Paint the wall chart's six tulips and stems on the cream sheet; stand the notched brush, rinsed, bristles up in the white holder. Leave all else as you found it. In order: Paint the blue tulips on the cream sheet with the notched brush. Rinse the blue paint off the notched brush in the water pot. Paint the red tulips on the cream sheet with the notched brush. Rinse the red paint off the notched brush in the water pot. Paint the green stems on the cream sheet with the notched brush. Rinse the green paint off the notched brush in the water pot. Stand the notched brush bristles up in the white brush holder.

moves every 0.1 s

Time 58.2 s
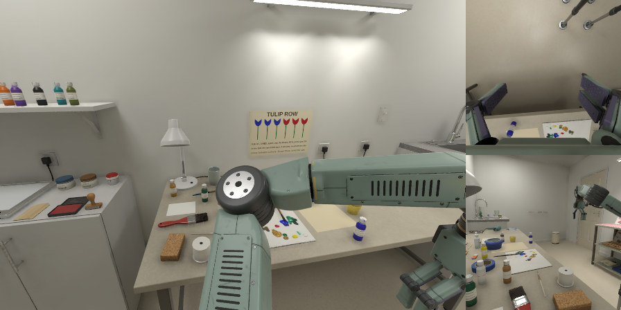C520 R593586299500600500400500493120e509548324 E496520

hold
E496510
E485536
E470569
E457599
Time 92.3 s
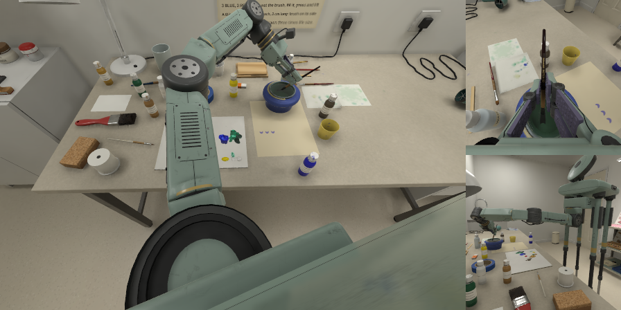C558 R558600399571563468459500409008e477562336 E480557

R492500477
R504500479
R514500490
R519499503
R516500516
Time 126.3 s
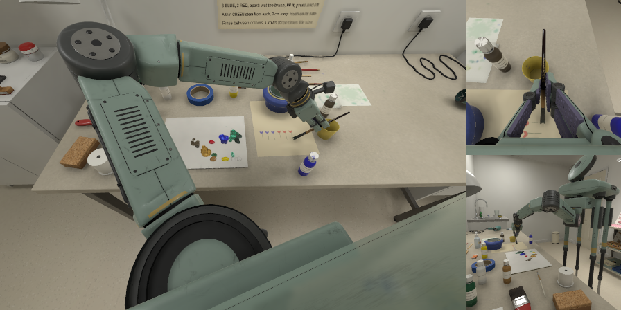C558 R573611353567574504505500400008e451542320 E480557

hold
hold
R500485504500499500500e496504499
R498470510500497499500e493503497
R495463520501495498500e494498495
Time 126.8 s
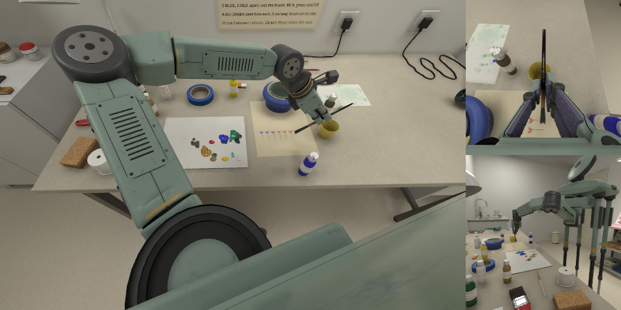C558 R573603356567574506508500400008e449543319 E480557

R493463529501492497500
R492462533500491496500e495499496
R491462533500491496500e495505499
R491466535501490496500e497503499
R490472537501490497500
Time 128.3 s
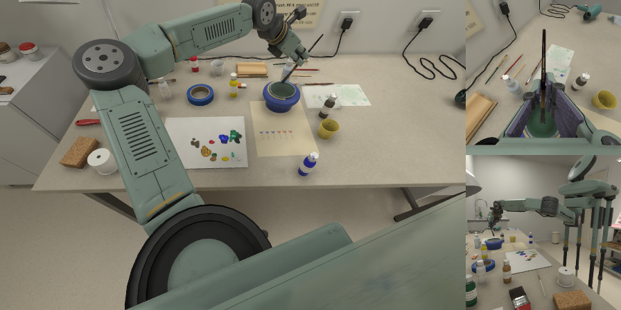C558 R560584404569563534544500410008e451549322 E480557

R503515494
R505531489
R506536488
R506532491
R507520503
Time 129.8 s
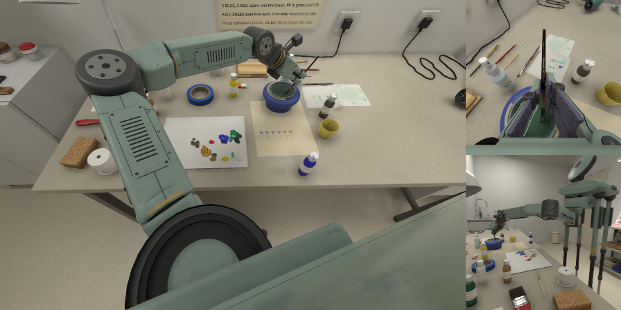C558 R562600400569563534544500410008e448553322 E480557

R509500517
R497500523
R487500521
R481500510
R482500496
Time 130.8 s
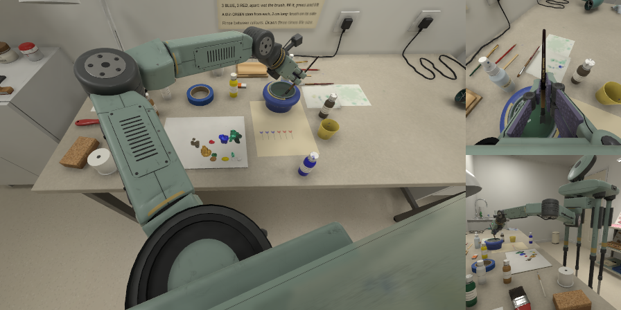C558 R562600400569563534544500410008e449552322 E480557

R510500517e514506510
R497501523e508513508
R486500521e500513503
R481499509e491509497
R483500496
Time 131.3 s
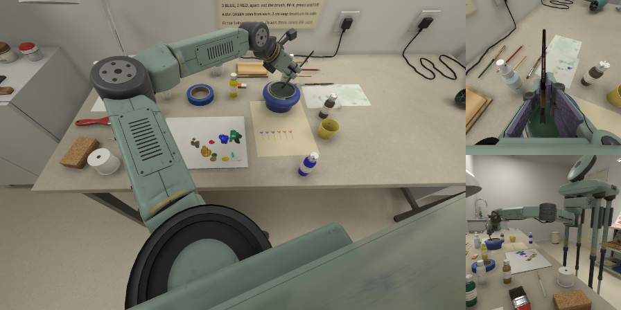C558 R558600408570563534544500410008e451557325 E480557

R492500483
R502500477
R513500480
R519500489
R517500504
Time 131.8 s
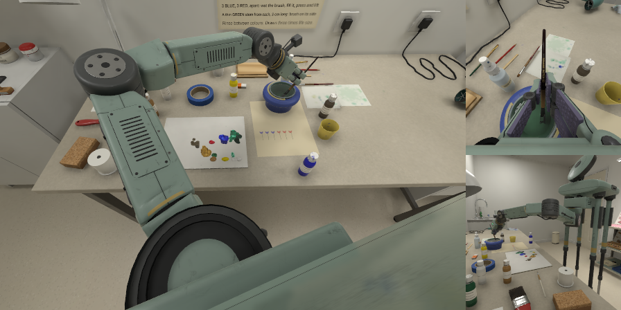C558 R562600400569563534544500410008e448552322 E480557

R510500517
R497500523
R487500521
R481500510
R482500497
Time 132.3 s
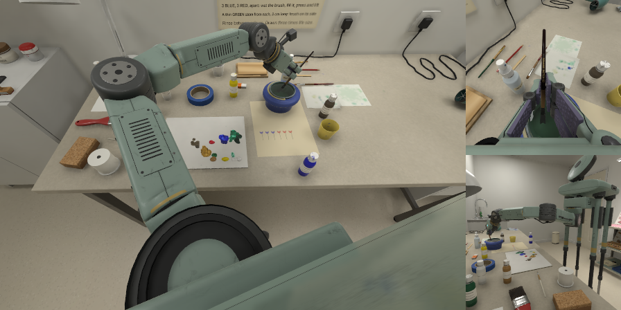C558 R559600408570563534544500410008e451557325 E480557

R491500483
R503499476
R514500479
R518498489
R511487499
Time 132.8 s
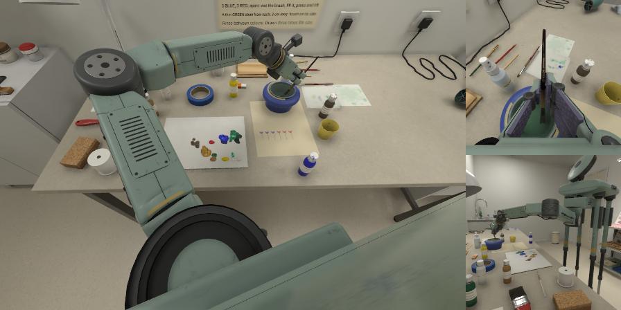C558 R562599399569563534544500410008e448552322 E480557

R500473508
R495463512
R495464511
R497476506
hold
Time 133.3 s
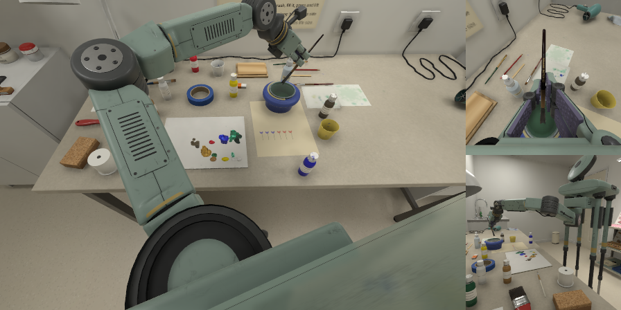C558 R560584404570563534544500410008e450548322 E480557

hold
hold
hold
hold
R500500501
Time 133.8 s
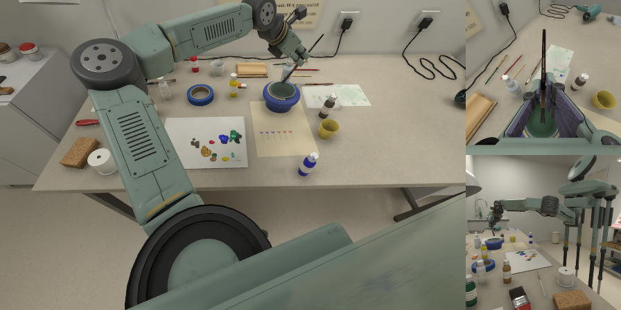C558 R560584404570563534544500410008e450548322 E480557

R498499500
R491497496497498498500
R480494490494497495500
R467490484490496493500
R457488480487495491500
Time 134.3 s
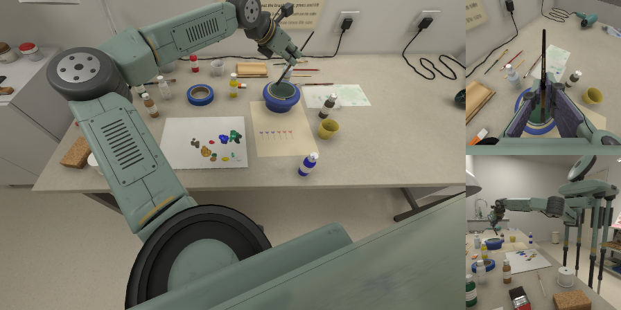C558 R550581399572561531548487413008e443549317 E480557

R454486478485494489500
R454486477485494489500
R455487478485495490500
R455487478485495490500
R455487478484494489500
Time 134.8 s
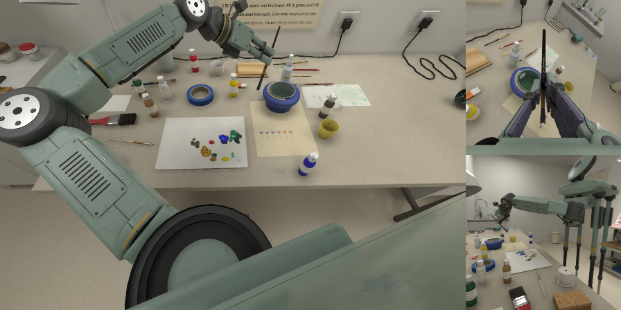C558 R525574387581554525552455427008e425556301 E480557

R455488479484494489500
R456489480485495489500
R458490480485495490500e482508468
R459490479485494490500
R459490480485494490500
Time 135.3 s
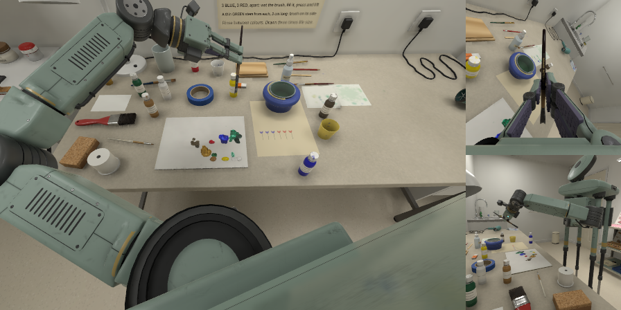C558 R502567376587544522548428449008e414561283 E480557

R460491481485494490500
R460492481485494490500
R461493481485494489500
R461494482485493489500
R463496483486493490500
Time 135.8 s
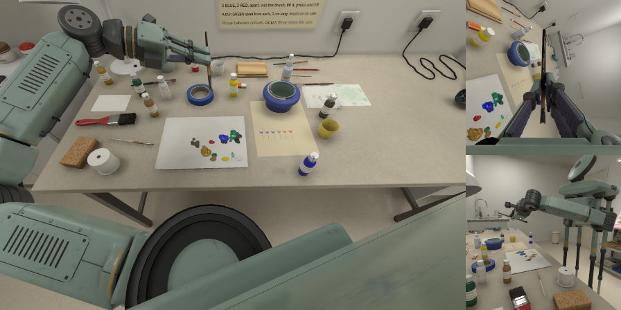C558 R483564366592533522538411474008e409566267 E480557

R464496483485493490500
R465497484485494490500
R465498484485494490500e497502473
R467499484486493490500e498500474
R467499484486493490500
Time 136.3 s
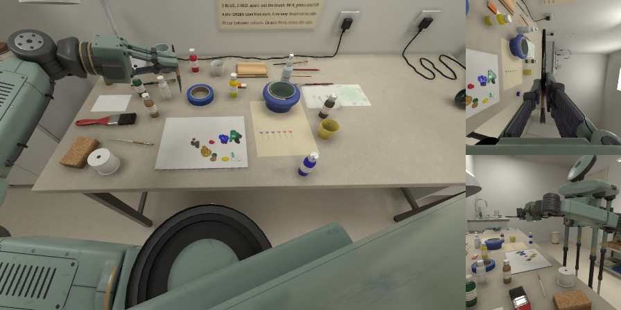C558 R464562357594522527522403503008e407568253 E480557

R469501484486493490500
R470502485486493490500
R471502485486493490500
R470503486485493490500
R471504487485493490500
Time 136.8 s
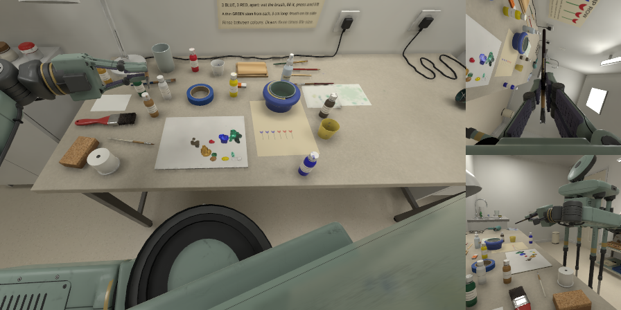C558 R446563348593512536499406533008e407569240 E480557

R472505486486493489500
R474507486486493489500e503499479
R475507487486493490500
R475507487486493490500
R474509487486493490500
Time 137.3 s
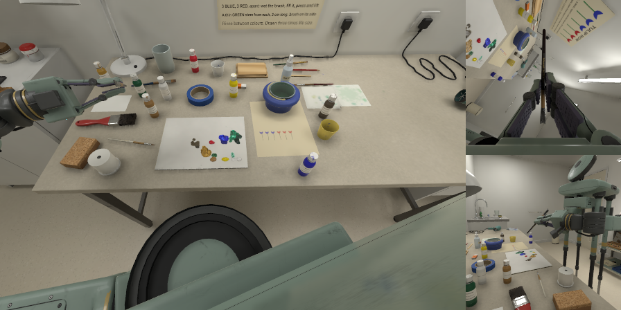C558 R432568341589504546475420555008e408570229 E480557

R475509488486493490500
R476510488486493490500
R476510487486493490500
R478511488487493490500
R478511488487492490500
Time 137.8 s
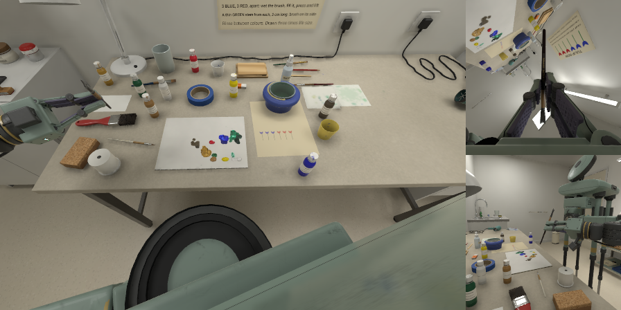C558 R419573334582501557454443568008e411569220 E480557

R477512488486492489500e505491487
R478513488486493489500e504491490
R478513488486493490500
R478513488486493490500
R479514488486493489500
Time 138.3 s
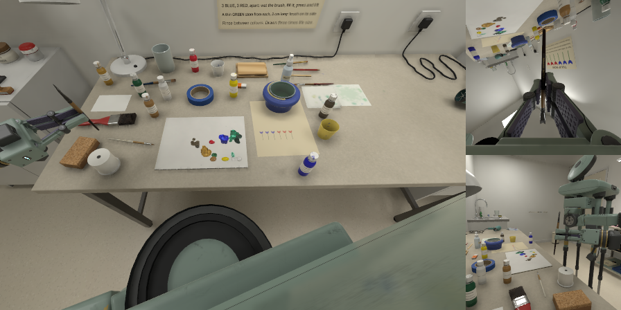C558 R407580328574502568435472571008e413566214 E480557

R479515488486492489500
R479515488487492490500
R481516489488494491500
R486518492490495492500
R491519496494497495500
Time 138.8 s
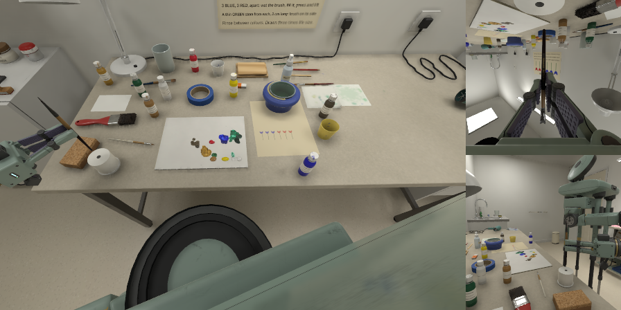C558 R398588323566505575425498566008e415564210 E480557

R497517499498499499500
R500511500
hold
hold
hold
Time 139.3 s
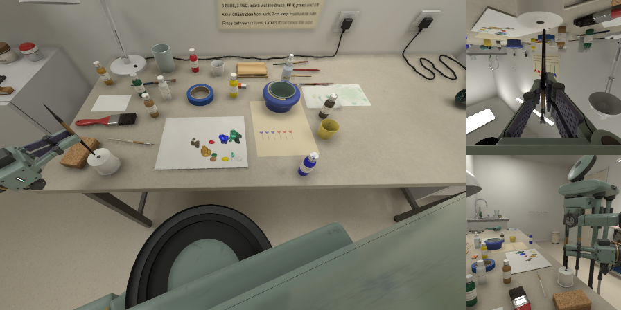C558 R398592322566505575425500566008e415566210 E480557

hold
hold
hold
R501501500
R503502499
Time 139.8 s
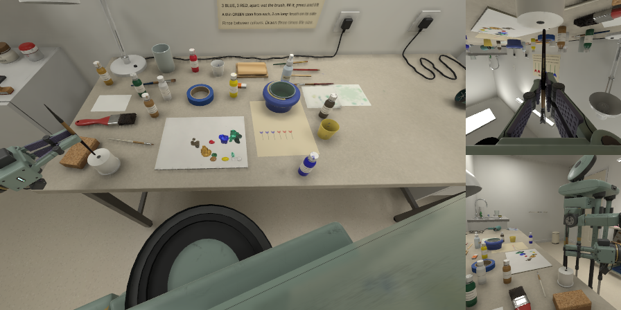C558 R398592322566505575425500566008e415566210 E480557

R504504499
R503506499
R502508499
R500509499
R500511500
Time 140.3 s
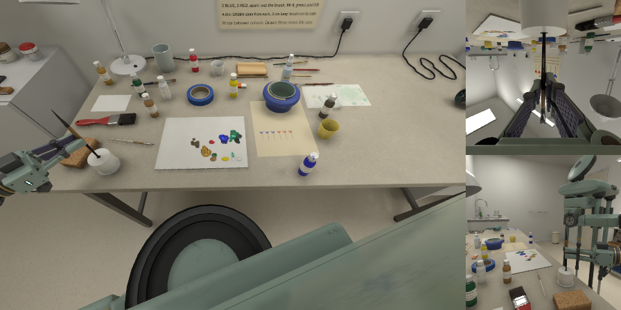C558 R399596322566505575425500566008e415568210 E480557

R500513500
R499514500
R499515499
R500515499
R500515500e499504502
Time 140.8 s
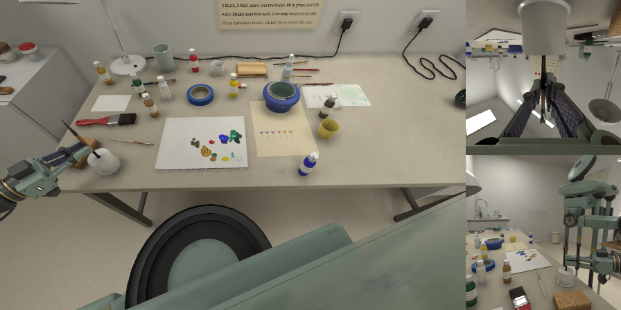C558 R399604321566505575425500566008e415572210 E480557

R500512500
R499508500
hold
R500501500
hold
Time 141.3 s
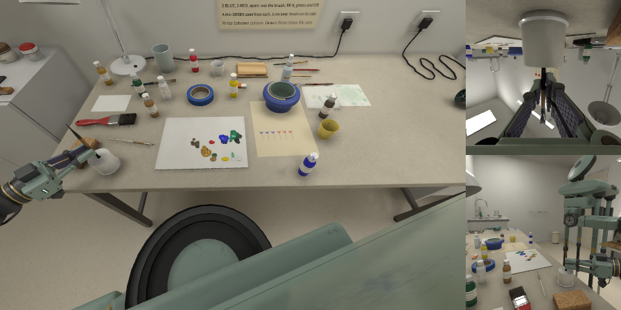C558 R399607321566505575425500566008e414574211 E480557

hold
R500500500500500500540
R500500500500500500540
R500500500500500500540
R500500500500500500540
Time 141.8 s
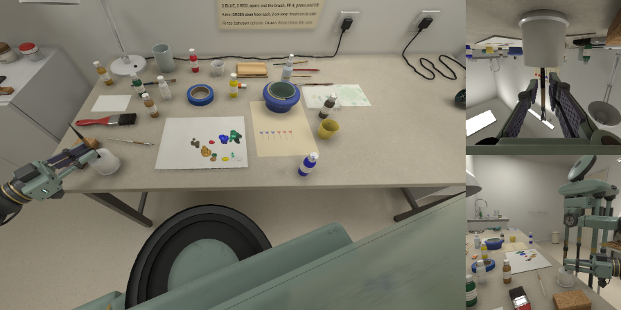C558 R399607321566505575425500566025e414574211 E480557

R500500500500500500540
R500500500500500500540
R500500500500500500532
hold
hold
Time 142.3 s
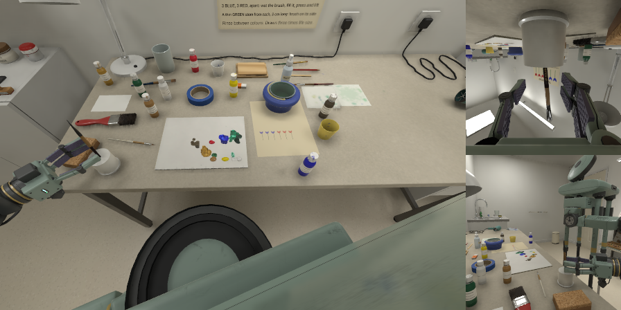C558 R399607321566505575425500566069e414574211 E480557

hold
R500500499
R498499497
R494498494
R490495489
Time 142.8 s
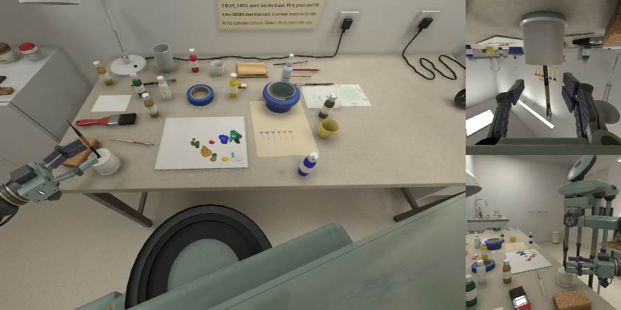C558 R397607320566505575425500566070e414573211 E480557

R487492485
R484485481
R482479479
R480474478
R481474479
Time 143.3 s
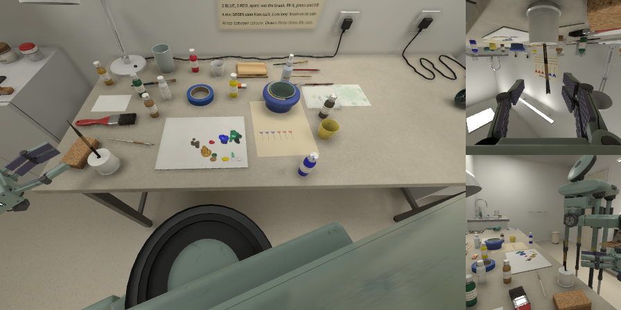C558 R388596309565506575425500566070e416569209 E480557

R484478482
R489485488
R495492494
hold
hold
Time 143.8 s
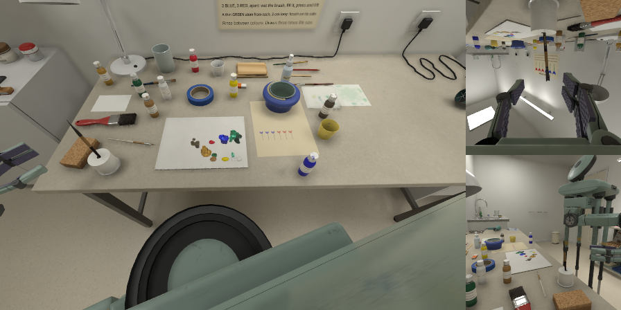C558 R384591304566506575425500566070e416567208 E480557

hold
hold
hold
hold
hold
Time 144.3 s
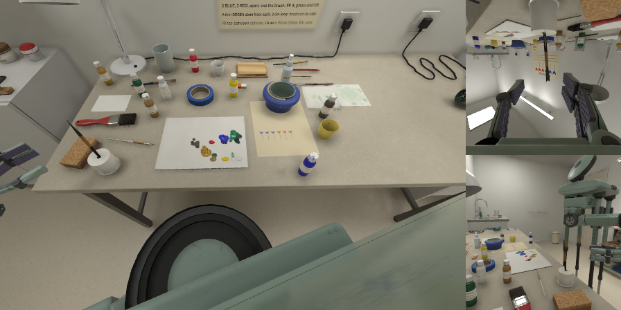C558 R384591304566505575425500566070e416567208 E480557

hold
hold
hold
hold
hold
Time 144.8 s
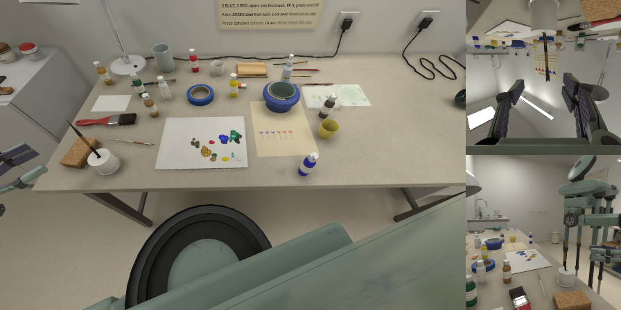C558 R384591304566505575425500566070e416567208 E480557

hold
hold
hold
hold
hold
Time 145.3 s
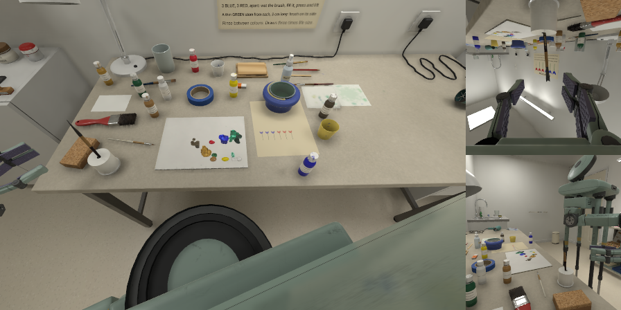C558 R384591304566505575425500566070e416567208 E480557

done
